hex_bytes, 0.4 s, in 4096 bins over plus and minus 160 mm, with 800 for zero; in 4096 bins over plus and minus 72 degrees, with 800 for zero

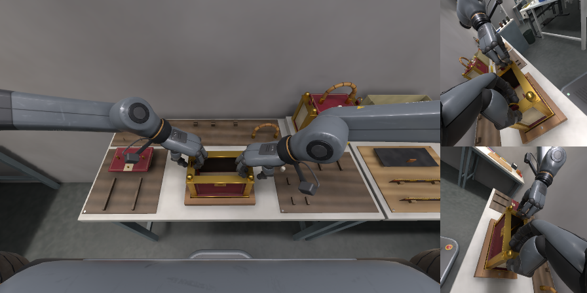R 93 467 229, 0 100 0, -93 0 36, 27, tips 13 26 123, 26 70 124, 6 70 125, -13 42 59. L -88 480 272, 1 100 0, -100 1 -2, 17, tips 17 -28 123, 25 -61 123, 6 -62 123, -13 -42 59. Base. Head 0 55. Camera 1405, 0 82 57, 100 0 0

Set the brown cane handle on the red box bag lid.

7726AA5918007FD6C4A9380E7FF8057F97E48008008008008037EF8467E27E35B57FD804857A2F7F78048018067EA80D80080780B80381283F800800800800800
